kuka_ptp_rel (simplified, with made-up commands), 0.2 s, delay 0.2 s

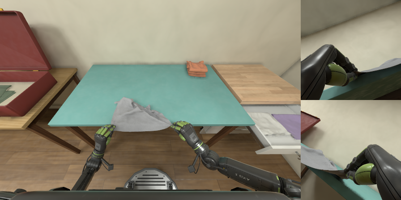R joints 1 60 -57 115 -118 -39 153, 369 -130 837, 70 54 -47, 37 29 88, 0, tips 13 44 124, 22 48 125, 4 48 126, -12 47 122, -28 49 109. L joints -19 18 -5 81 -1 68 20, 380 224 806, 92 -39 -1, -1 1 -100, 0, tips 14 -39 125, 22 -51 126, 5 -50 126, -13 -47 121, -27 -49 110. Torso joints 397. Base. Head 0 48. Camera 98 0 1364, 67 0 -74, 0 -100 0

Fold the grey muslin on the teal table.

R: PTP_REL {A1 -0.62, A2 -0.23, A3 1.43, A4 1.41, A5 2.47, A6 0.27, A7 -2.60}
L: PTP_REL {A1 -2.86, A2 2.95, A3 0.69, A4 8.07, A5 0.20, A6 -8.70, A7 1.71}
